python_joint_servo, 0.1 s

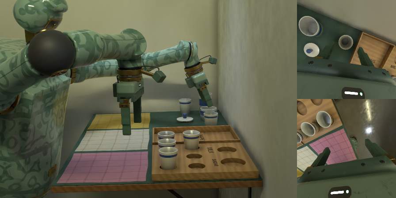R joints 132 32 -101 112 -100 103 -134, 457 -106 167, 0 0 -100, 0 -100 0, 110. L joints 91 61 -63 91 104 -109 79, 618 423 115, 34 11 -93, 32 -95 0, 74. Torso joints 194. Base. Camera 734 -1165 467, -21 96 -21, 98 20 -4
right.servo_j([2.297, 0.552, -1.758, 1.961, -1.746, 1.791, -2.345])
right.gripper.move(0.110)
left.servo_j([1.594, 1.069, -1.106, 1.591, 1.807, -1.902, 1.381])
left.gripper.move(0.074)
torso.move(0.194)
base.move(0.000, 0.000, 0.000)

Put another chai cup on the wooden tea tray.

left.servo_j([1.583, 1.066, -1.106, 1.586, 1.794, -1.888, 1.372])
